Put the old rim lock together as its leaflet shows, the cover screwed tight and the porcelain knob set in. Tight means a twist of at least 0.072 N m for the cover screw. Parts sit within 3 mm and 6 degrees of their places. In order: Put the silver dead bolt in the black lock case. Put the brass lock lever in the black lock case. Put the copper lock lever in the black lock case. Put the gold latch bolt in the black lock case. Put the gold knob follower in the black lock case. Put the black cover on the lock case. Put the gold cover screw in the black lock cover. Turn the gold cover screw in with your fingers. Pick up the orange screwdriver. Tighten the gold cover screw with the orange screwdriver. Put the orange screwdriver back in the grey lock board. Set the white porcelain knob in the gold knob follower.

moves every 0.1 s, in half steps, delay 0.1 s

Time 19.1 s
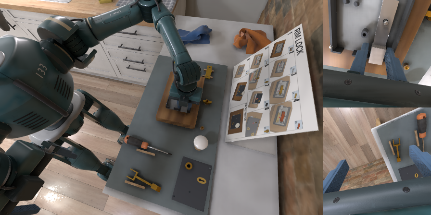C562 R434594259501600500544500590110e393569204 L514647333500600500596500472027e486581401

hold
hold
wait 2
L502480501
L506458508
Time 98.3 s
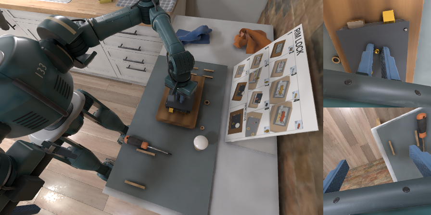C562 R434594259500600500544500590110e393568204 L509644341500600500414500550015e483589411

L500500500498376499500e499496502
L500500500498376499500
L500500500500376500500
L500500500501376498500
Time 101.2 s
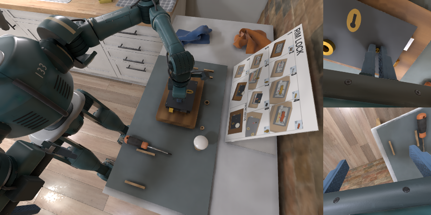C562 R434594259500600500544500590110e393568204 L509644341500600501475501403008e483588411

L500500500499624502500e499494502
L500500500500624500500
L500500497500624500500
L498500499500624500500
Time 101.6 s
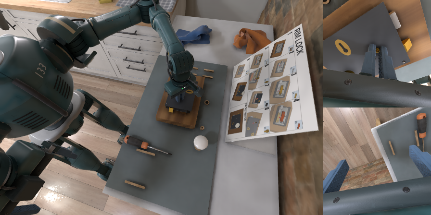C562 R434594259500600500544500590110e393568204 L509644341500600500409500458008e482588411

L498500499500624503500
L498500499500622503500
L498500499500624503500e500498500
L498500499499624502500
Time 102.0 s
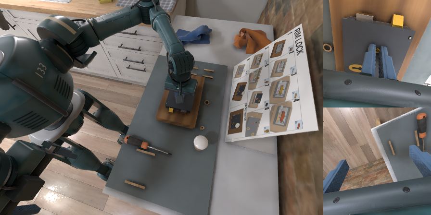C562 R434594259500600500544500590110e393568204 L509644341500600500410500544008e483589411

L498500499499624502500
L498500499500624500500
L498500499502624501500
L498500499500624503500e500498500
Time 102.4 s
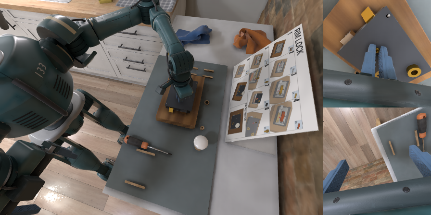C562 R434594259500600500544500590110e393568204 L509644341501600500477500597008e482589411

L498500499500624503500
L498500499499624502500
L498500499500614500500
L500500500500598500500
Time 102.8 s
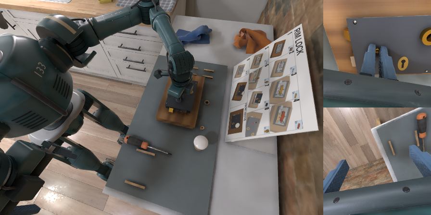C562 R434594259500600500544500590110e393568204 L509644341500600500560500580008e483589411

L498500499502564501500
L498500499502528501500
hold
hold
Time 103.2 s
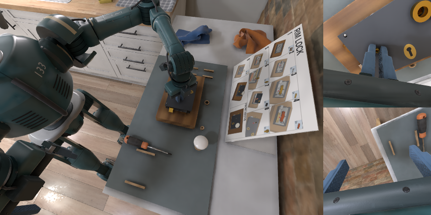C562 R434594259500600500544500590110e393568204 L509644341500600501586500551008e483589411

L498500499500500500507
hold
hold
hold
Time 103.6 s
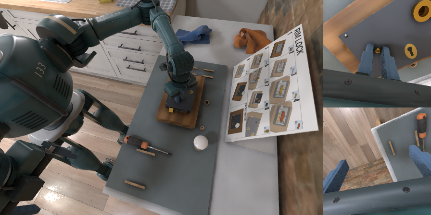C562 R434594259500600500544500590110e393568204 L509644341500600501586500551015e483589410

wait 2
L495484496497496500537e497488503
L485468487494492498500
L459464461487482491500
L434474436481472486500
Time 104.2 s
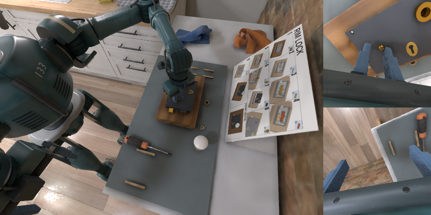C562 R434594259500600500544500590110e393568204 L507640339501600498584500555028e482588411

L417488419477466480500
L411500414476464479500
L410508415476462476500e525498445
L408508417477460475500e533496417
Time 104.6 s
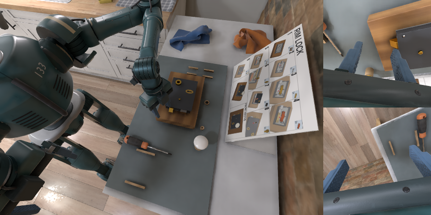C562 R434594259500600500544500590110e393568204 L490639323518597484568499573052e484587407

L408508417480460474500e536500377
L408510419483462474500e531508346
L416518426484464473500e514512326
L425526437486468477500e495508333
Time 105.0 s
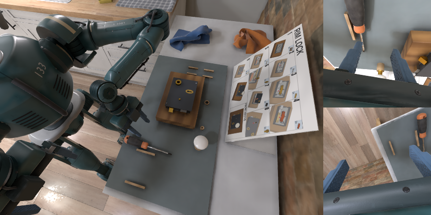C562 R434594259500600500544500590110e393568204 L471641306541589480545499589052e491587383

L450532456490478484500e488498380
L476530479497490492500e487496433
L493520496
L497508500
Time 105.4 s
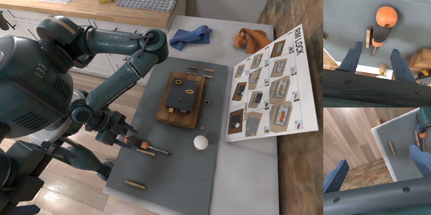C562 R434594259500600500544500590110e393568204 L462647299553583482533499594052e489588357

L500502500499500502500
hold
L500502500
L502510501
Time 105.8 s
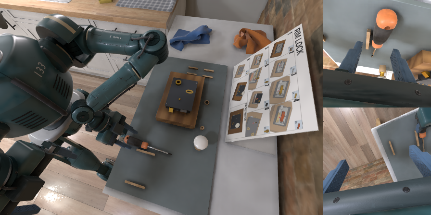C562 R434594259500600500544500590110e393568204 L462647299552583482533500594052e489588357

L502518504
L503528505
L502534504
L502536501
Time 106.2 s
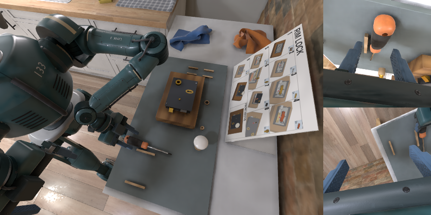C562 R434594259500600500544500590110e393568204 L463652300552583482533500594052e489590357

L500534500
L500528500
L500520500
hold
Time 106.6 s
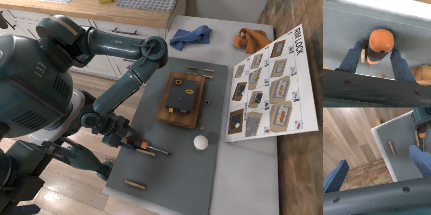C562 R434594259500600500544500590110e393568204 L463658300552583482533500595052e489594357

hold
hold
L500500500500500500460
L500500500500500500460
L500500500500500500460
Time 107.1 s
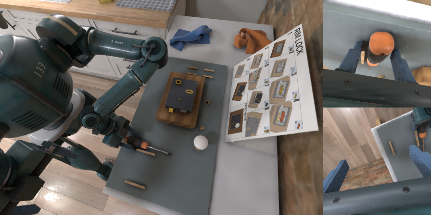C562 R434594259500600500544500590110e393568204 L463659299552583482533500594048e489595357

L499500502500500500460
L500500500500500500466
L500500500
L498490499500498500500
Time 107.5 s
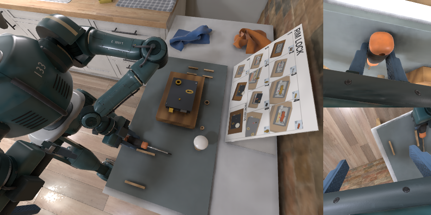C562 R434594259500600500544500590110e393568204 L463659300552583482533500594033e489595357

L498470499500496503500
L499446492502486510500
L501424487506468521500
Re502500501 L503418481506456532500e498444493
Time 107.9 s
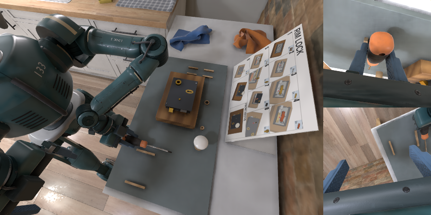C562 R434594259500600500544500590110e393568204 L463651299549586486526501597033e489592357

L510422480504452535500e499442502
L520428480500450537500e499464510
L527436484497448537500
L537440488494448537500
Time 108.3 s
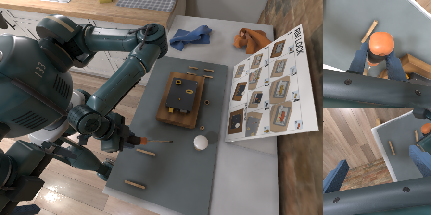C562 R434594259500600500544500590110e393568204 L465635295527596502491501600033e489583357

L546444493491450535500
L554446499487450533500
L559448509484448534500
L562450517481448531500
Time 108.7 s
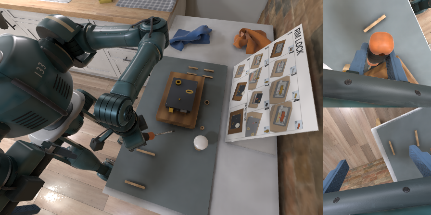C562 R434594259500600500544500590110e393568204 L475623293500600500455501589033e490582364

L567450524479450530500
L567452533476450527500
L566456543473448524500
L564460554470448522500
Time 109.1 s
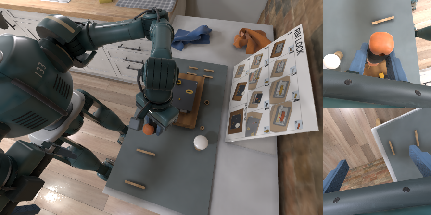C562 R434594259500600500544500590110e393568204 L488613299483596480426500567033e491584378

L562462563470450519500
L558464570467450516500
L554466577464450514500
L546470584465450509500
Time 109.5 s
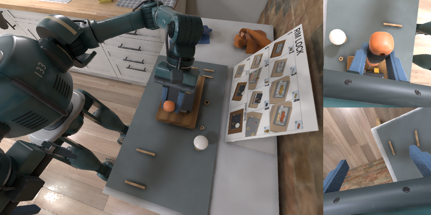C562 R434594259500600500544500590110e393568204 L501605312483586452406501535033e487588400

L540474588465448506500
L528480589465450504500
L520488589465454501500
L512498574472462499500
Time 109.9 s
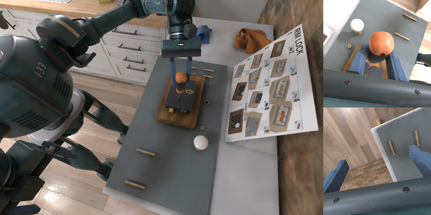C562 R434594259500600500544500590110e393568204 L508600330501569428400501499033e473591425

L506508551483474498500
L503510527490486499500
hold
hold
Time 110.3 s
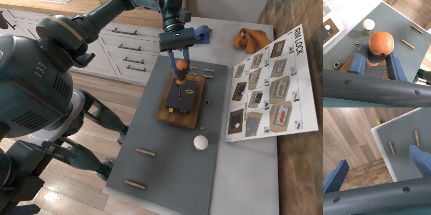C562 R434594259500600500544500590110e393568204 L510601340514560421402500482033e458590439

hold
L500502500
L498506499500504500500
L498510499
L498510499500504500500
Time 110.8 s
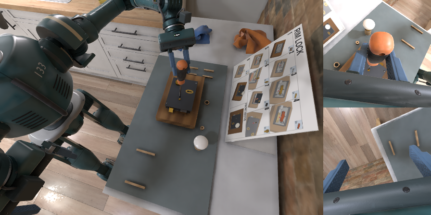C562 R434594259500600500544500590110e393568204 L510602339513560421401500483033e457590439

L500510500501504498500
L500510500
L500512500
L500512500
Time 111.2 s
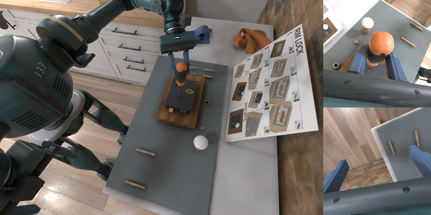C562 R434594259500600500544500590110e393568204 L509604339512560421401501486033e458590439

L500510500
L500510500
L500500500
hold
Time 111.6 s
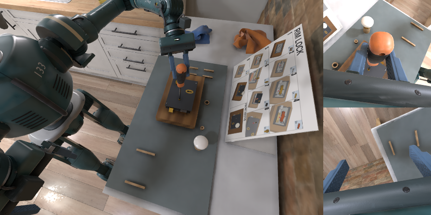C562 R434594259500600500544500590110e393568204 L509605339512560421401500486033e457590439

hold
L500500500500500500500
hold
hold
L500500500500504500500
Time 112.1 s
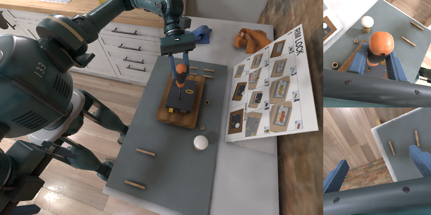C562 R434594259500600500544500590110e393568204 L509605339512560421401500486033e457590439

L500504500500516500500
L499506502500526500500
L499506502500530500500
L501508498502532501500
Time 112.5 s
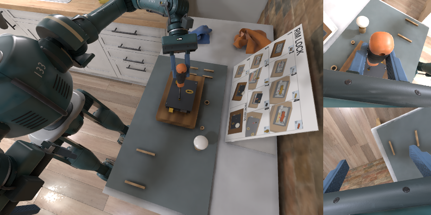C562 R434594259500600500544500590110e393568204 L509605339502560420400500498032e459591438

L498508496503534500500
L496508499501534498500
L498508499500532500500
L497508500500532500500
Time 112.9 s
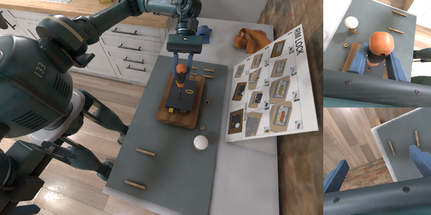C562 R434594259500600500544500590110e393568204 L509605340484560422402500521032e465593433

L497508500500534500500
L497508500500530500500
L500508497502520501500
hold
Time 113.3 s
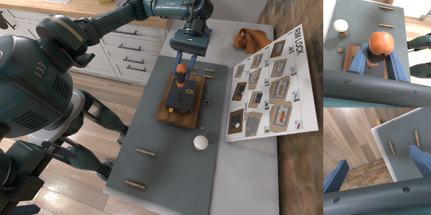C562 R434594259500600500544500590110e393568204 L509605340468560427408500540032e471595427

hold
hold
L500494500500500500500
L497488495501502498500
L489474477508510494500
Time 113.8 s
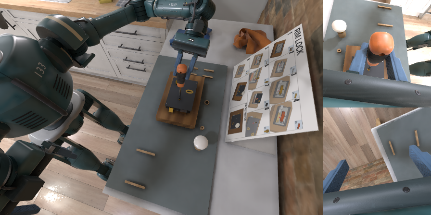C562 R434594259500600500544500590110e393568204 L509605339467560428409500541032e473595425

L479462452516520490500
L460462422523534483500
L446498407534542477500
L440526402538546472500
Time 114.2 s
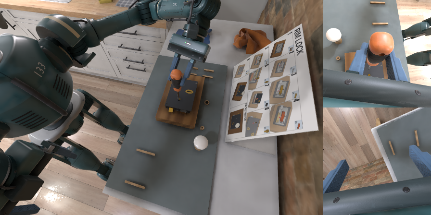C562 R434594259501600500544500590110e393568204 L503600328462573444418501557032e480593415

L436534412535546469500
L427542422532546464500e529476400
L425550431529546461500e520476408
L427554444524546460500
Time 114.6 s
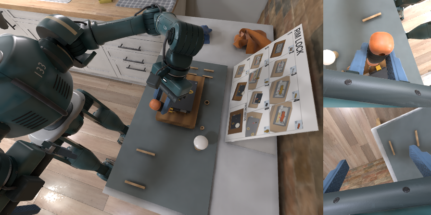C562 R434594259500600500544500590110e393568204 L489608310469592477441501581032e489589392

L428558452523546459500e506474423
L431562463520546456500e501468432
L436566473516546455500
L444568485510548455500
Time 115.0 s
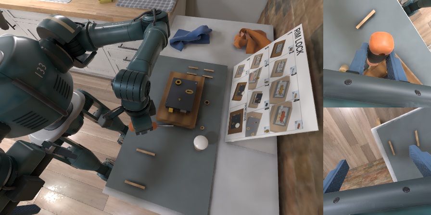C562 R434594259500600500544500590110e393568204 L474621301495600499471500596032e491583375

L448572492506548454500
L456578496503546452500
L466582499500546452500
L480590501496544454500
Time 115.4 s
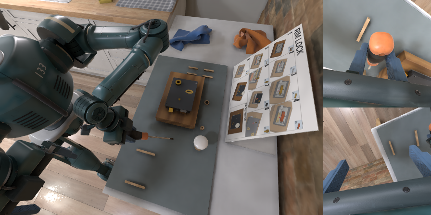C562 R434594259500600500544500590110e393568204 L465637300530595498505500600032e490584364

L490592505492542458500
L495580503492532469500
L497558500495520482500
L500538497497508492500
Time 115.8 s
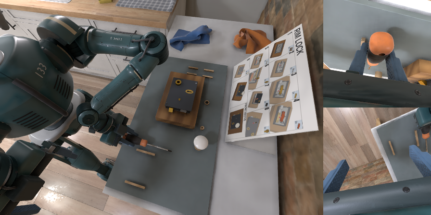C562 R434594259500600500544500590110e393568204 L462655300551584484531500595032e489590357

L501522498
L500510500
L500504500501500498500
hold
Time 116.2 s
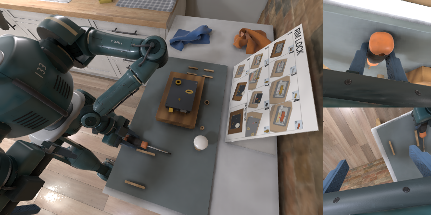C562 R434594259500600500544500590110e393568204 L462659300553583481533500594032e489593356

hold
L500500500500500500500
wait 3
L500500500500500500515
hold
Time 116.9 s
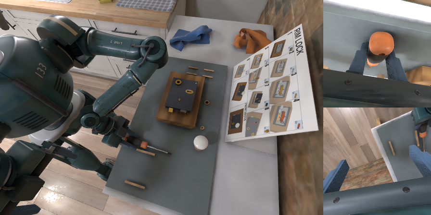C562 R434594259500600500544500590110e393569204 L462659300553583482533499594032e489593356

hold
hold
hold
hold
L500478500499500502522
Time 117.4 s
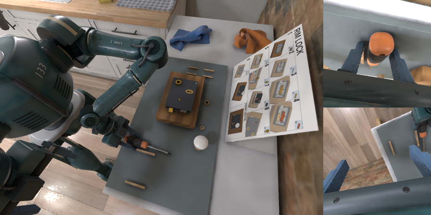C562 R434594259500600500544500590110e393569204 L462659300553583482533499594047e489593356

L507454501500496503500
L540434500502474507500
L576432498502448513500
L607442496501424517500
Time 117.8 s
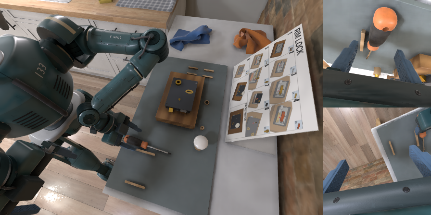C562 R434594259500600500544500590110e393568204 L468649300552585488522500598069e489588358

L620460497500414521500
L626470496497408521500e499476504
L626474493493408520500e497476492
L627472489488410516500
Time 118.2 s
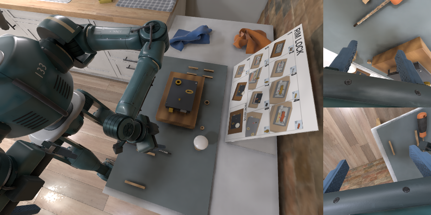C562 R434594259500600500544500590110e393568204 L492640299537592516461499592069e490584362

L620476488485412514500
L610482487486420509500
L598490488486426507500
L582502489488440505500
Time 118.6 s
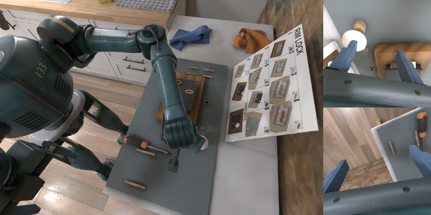C562 R434594259500600500544500590110e393568204 L516635296514596523415499553069e489583356

L556518494490460502500
L531524495496480499500
L513516498
hold
